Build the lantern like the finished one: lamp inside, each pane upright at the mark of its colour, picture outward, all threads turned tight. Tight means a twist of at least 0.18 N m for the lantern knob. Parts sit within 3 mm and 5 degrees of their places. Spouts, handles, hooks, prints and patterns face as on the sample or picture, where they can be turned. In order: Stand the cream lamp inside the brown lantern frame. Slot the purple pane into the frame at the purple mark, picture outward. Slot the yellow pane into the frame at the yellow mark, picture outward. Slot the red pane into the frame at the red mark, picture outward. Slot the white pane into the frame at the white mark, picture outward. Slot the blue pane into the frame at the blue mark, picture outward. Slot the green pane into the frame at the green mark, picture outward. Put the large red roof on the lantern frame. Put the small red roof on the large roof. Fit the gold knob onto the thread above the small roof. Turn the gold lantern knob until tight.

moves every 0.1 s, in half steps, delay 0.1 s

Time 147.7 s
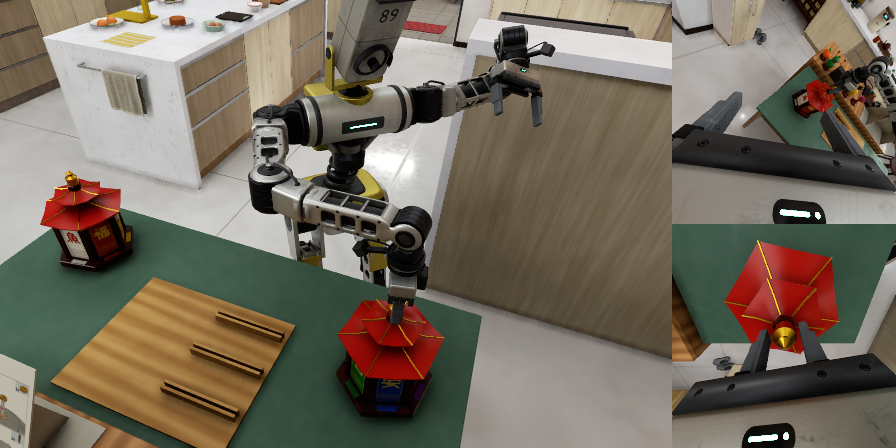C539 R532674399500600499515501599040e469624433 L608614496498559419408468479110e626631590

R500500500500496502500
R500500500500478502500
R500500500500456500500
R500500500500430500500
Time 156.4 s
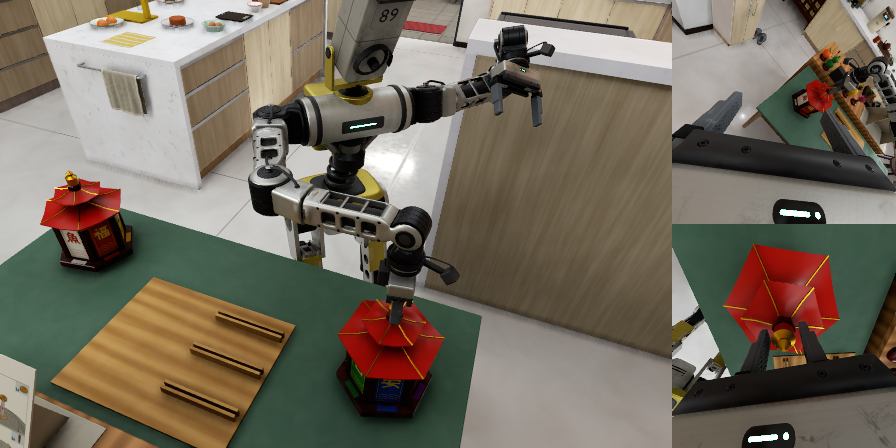C539 R532674399500600499490499400041e469625433 L608614496498559419408468479110e626631591

R500500500502396502500
R500500500500396502500
R500500500500396500500
R500500500500400500500
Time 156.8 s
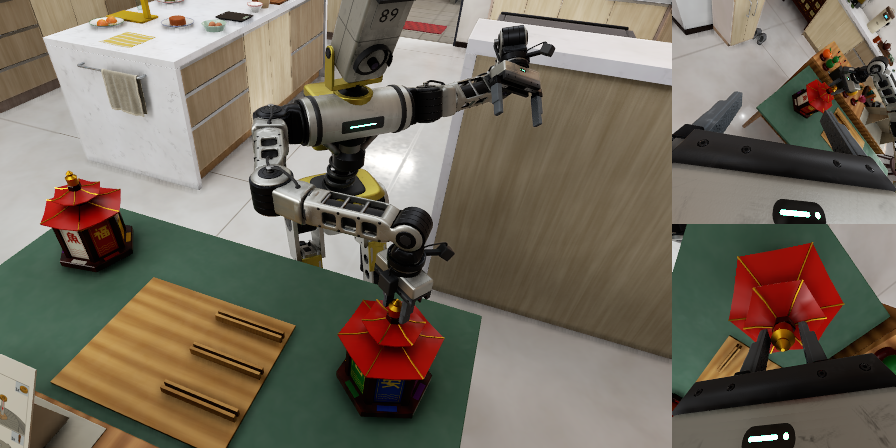C539 R533674399499600500563500422041e470625433 L608614496498559419408468479110e626631591

R500500500500418500500
R500500500500442500500
R500500500502468500500
hold
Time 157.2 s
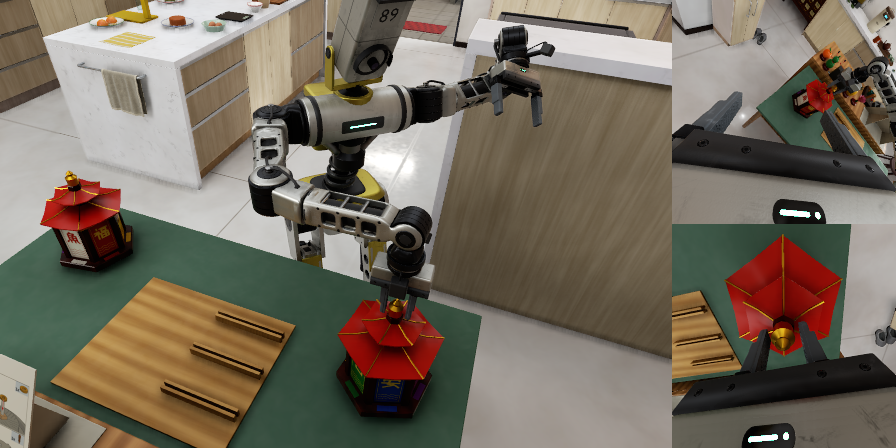C539 R532674399499600499596500472041e469625433 L608614496498559419408468479110e626631591

R500500500
R500500500500502500480
hold
hold
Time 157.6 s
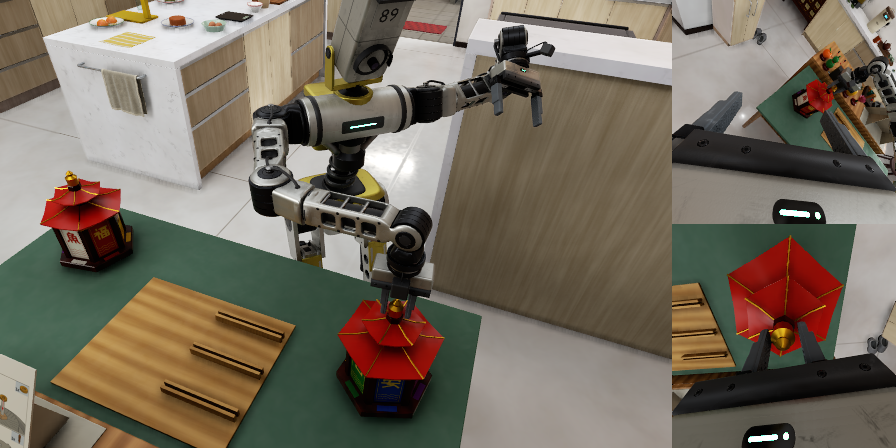C539 R532674399499600500597501476029e470625433 L608614496498559419408468479110e626631591

hold
R502500500500500500492
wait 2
R502500500498522500500
R502500500498546500500
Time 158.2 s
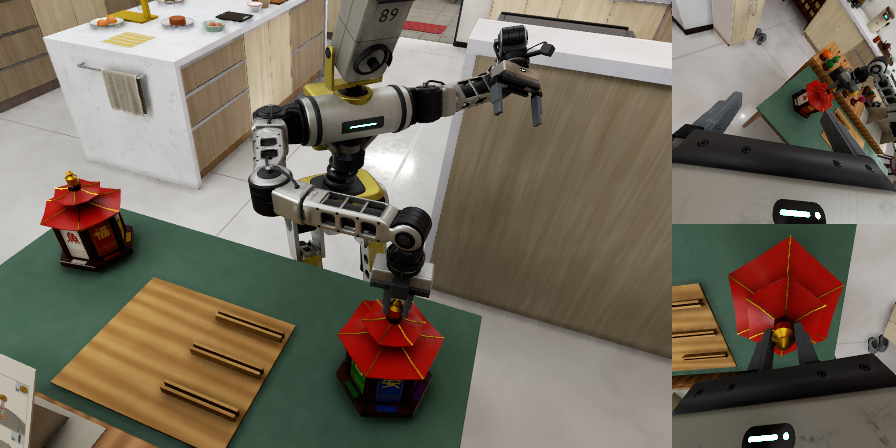C539 R532674399499600500597501474028e470625433 L608614496498559419408468479110e626631591

R502500500498574500500
R502500500498596500500
R502500498498606500500
R502502498498608500500
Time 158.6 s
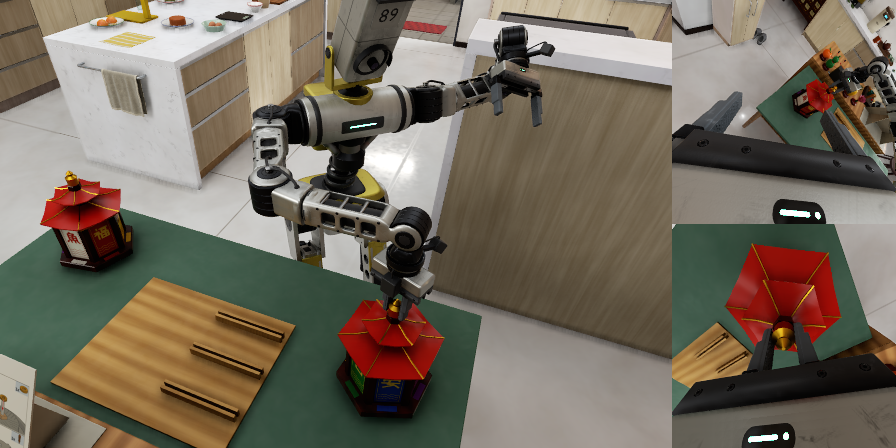C539 R532674399499600500566500425028e470625433 L608614496498559419408468479110e626631591

R502502498498608500500e502494500
R502502498498608500500
R504502498498608500500
R504502498498608500500
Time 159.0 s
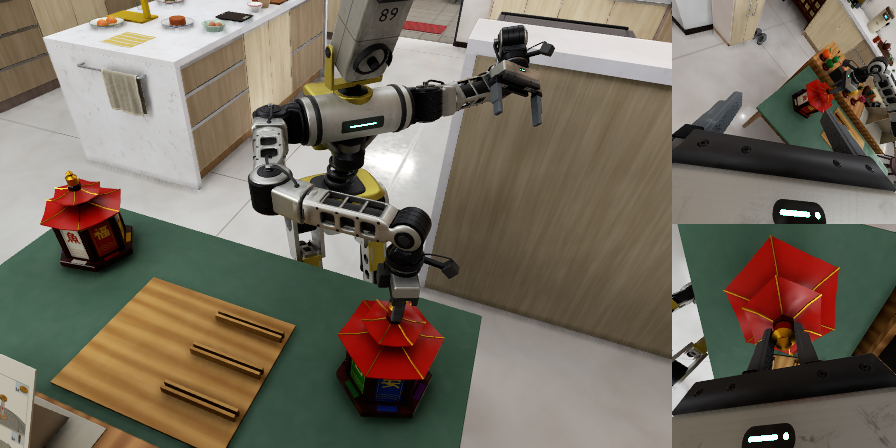C539 R532674399499600500494500400028e469625433 L608614496498559419408468479110e626631591

R504502498498608500500
R501502496498608500500
R501502496498608502500
R501502496498608502500
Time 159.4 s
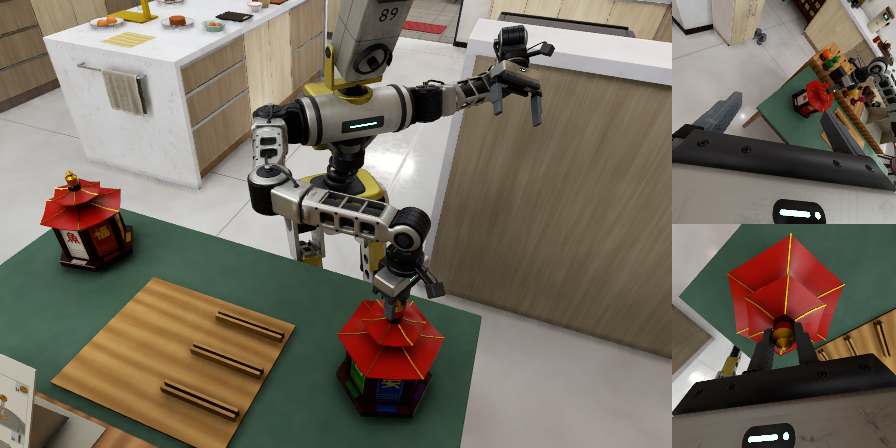C539 R532674399500600501425500434028e469625433 L608614496498559419408468479110e626631591

R501504496496608502500
R501504496496608502500
R501504496498608502500
R501504496498608502500
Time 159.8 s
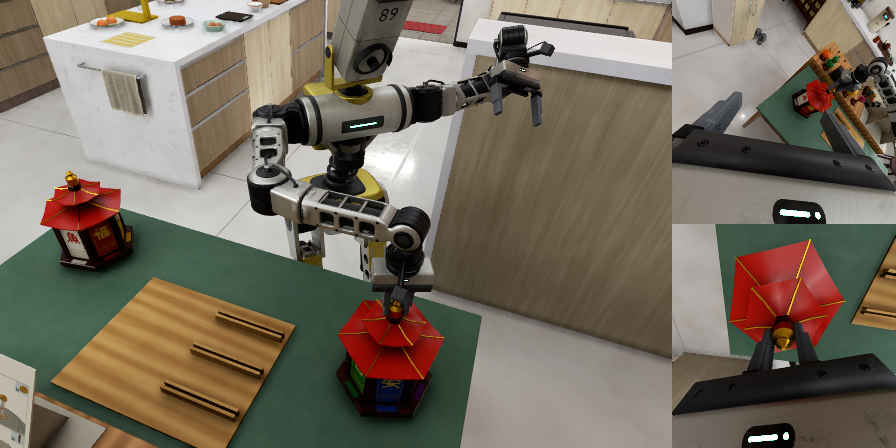C539 R532674399501600500400500508028e469625433 L608614496498559419408468479110e626631591

R501504496498608502500
R500504496498608502500
R500504496500608502500
R500504496500604502500
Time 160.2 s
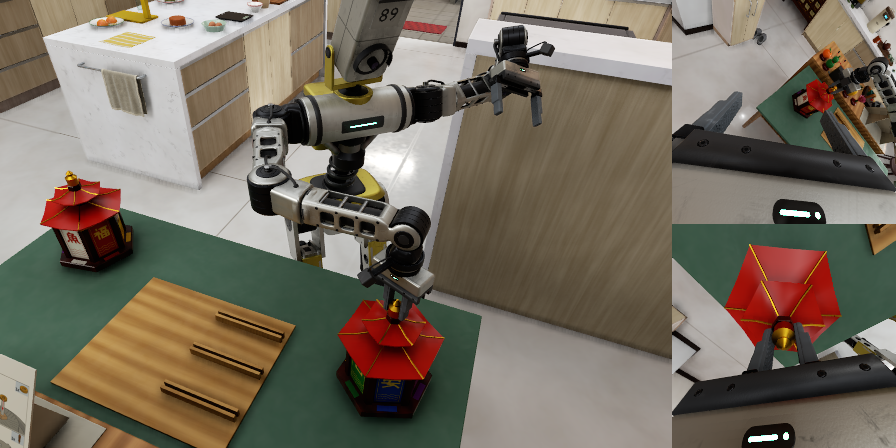C539 R533674399500600499435501576028e469625433 L608614496498559419408468479110e626631591

R500504496500586502500
R500504496500564502500
R500504496500548502500
R500504498500540502500
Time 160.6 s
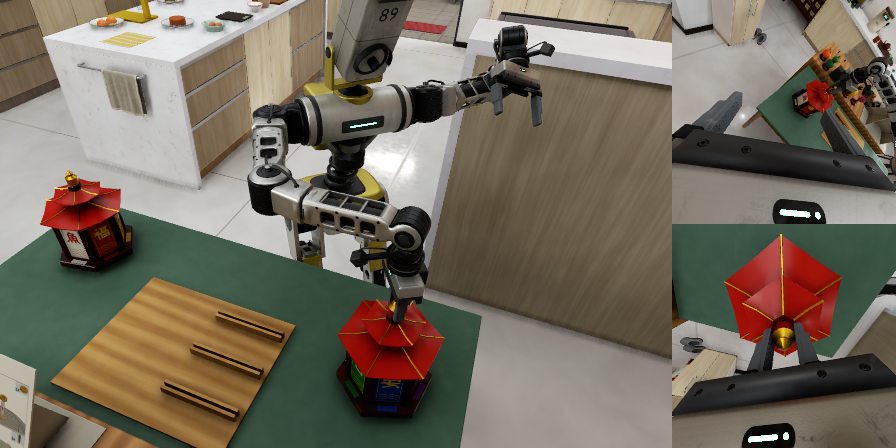C539 R533674399500600499487501599028e469625433 L608614496498559419408468479110e626631591

R500504498500538502500
R500504498500536500500
R500504498500524500500
hold
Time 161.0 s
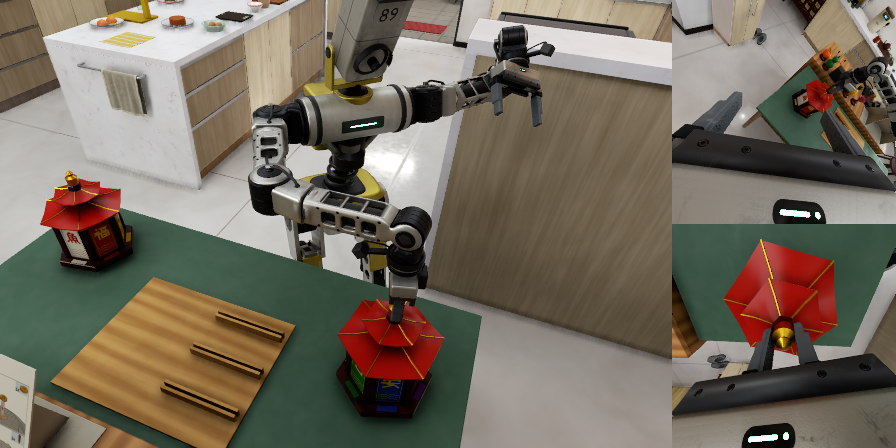C539 R533674399500600499510501599028e469625433 L608614496498559419408468479110e626631591

hold
R500504498500506500512
hold
hold
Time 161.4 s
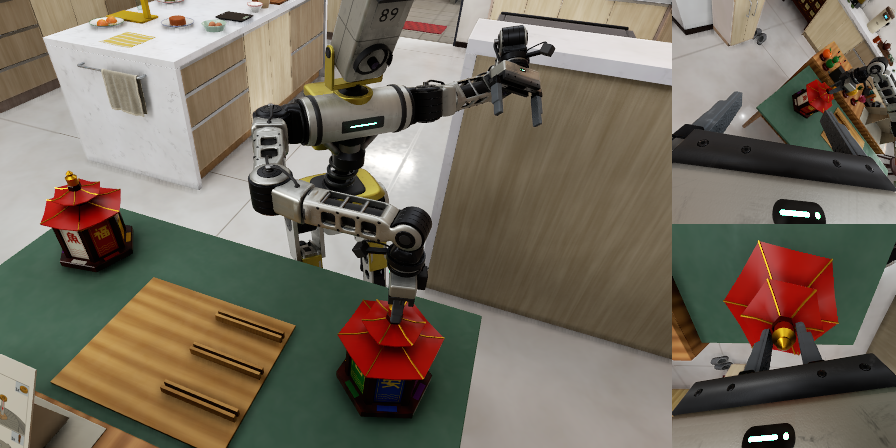C539 R532675399499600499513501599040e469625433 L608614496498559419408468479110e626631591

R500502498500502500500
R500500500
hold
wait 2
R500492500
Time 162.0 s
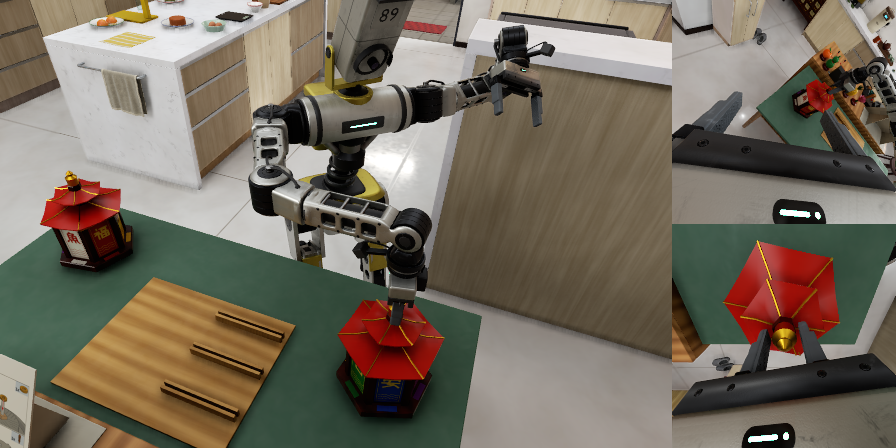C539 R532675399499600499514501599040e469625433 L608614496498559419408468479110e626631591

R500482500
R500466500
R500450500
R500434500
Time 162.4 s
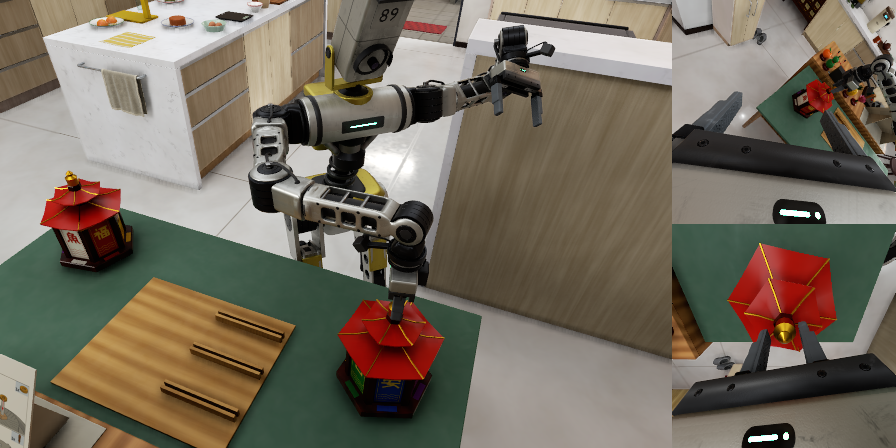C539 R532670399499600499514501599040e470623433 L608614496498559419408468479110e626631591

R500424500
R500430500
R502442502
R500460500
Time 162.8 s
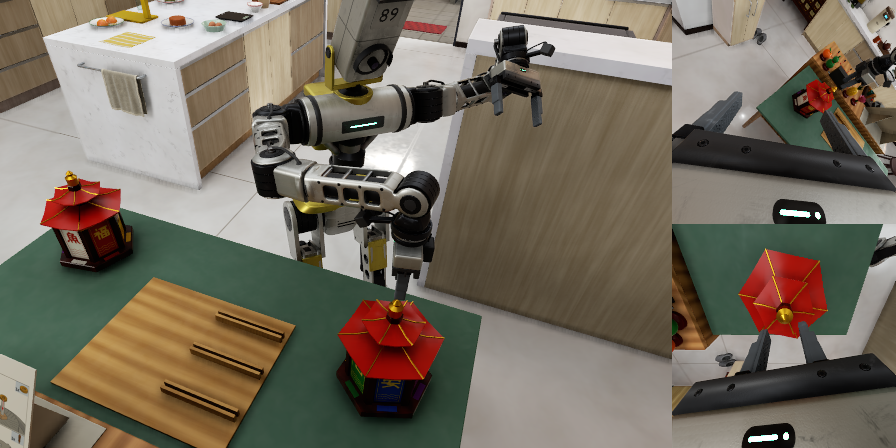C539 R533655399500600499514501599040e472616435 L608614496498559419408468479110e626631591

R500476500
R500490500
hold
hold
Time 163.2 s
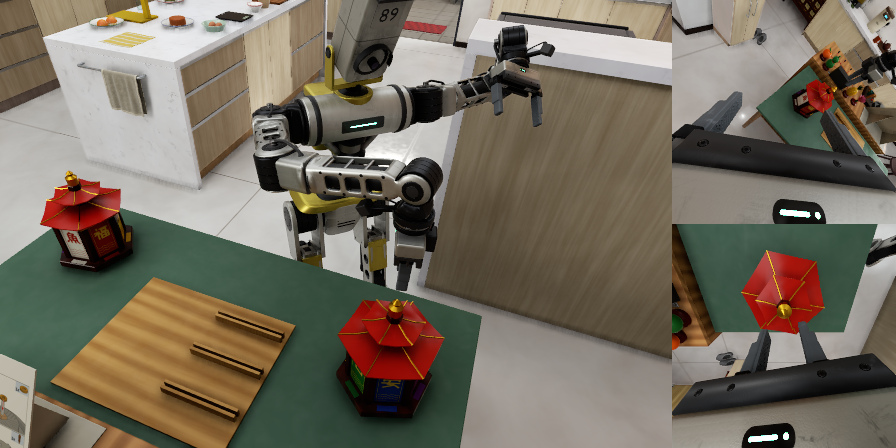C539 R533650399500600499514501599040e473613435 L608614496498559419408468479110e626631591

hold
hold
hold
hold
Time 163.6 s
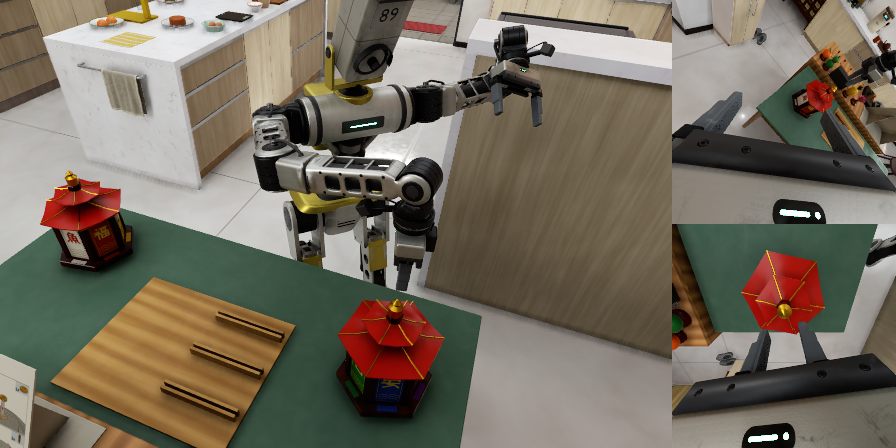C539 R533650399499600499514501599040e473613435 L608614496498559419408468479110e626631591

hold
hold
hold
hold
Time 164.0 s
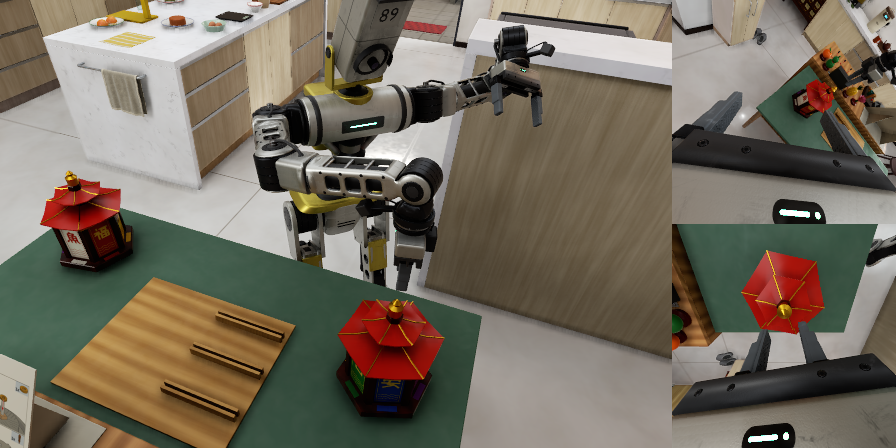C539 R533650399499600499514501599040e473613435 L608614496498559419408468479110e626631591

done
